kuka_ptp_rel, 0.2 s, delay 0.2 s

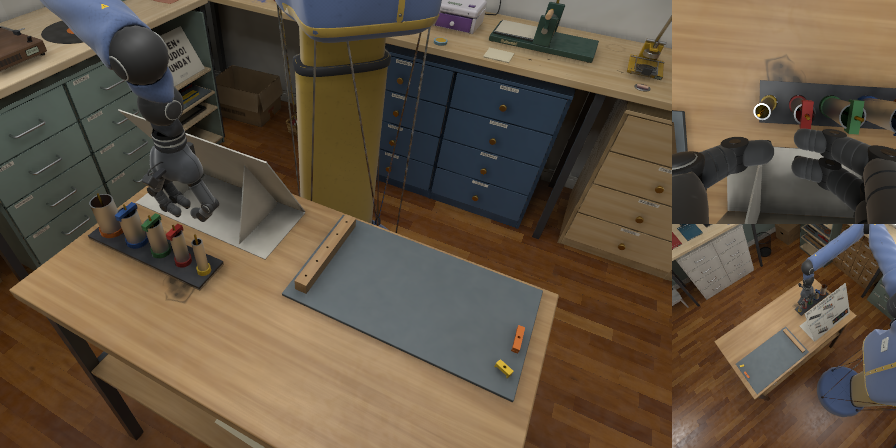R joints 96 80 -117 119 -71 -10 -100, 521 -552 160, 0 0 -100, -69 -73 0, 18, tips 0 -21 158, 15 19 160, -15 19 160. Torso joints 928. Base. Camera 1317 -474 853, -68 22 -70, 28 96 3

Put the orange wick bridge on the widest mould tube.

PTP_REL {A1 -1.51, A2 -5.54, A3 0.77, A4 -1.08, A5 0.90, A6 0.03, A7 4.40}
GRIP(17.7)
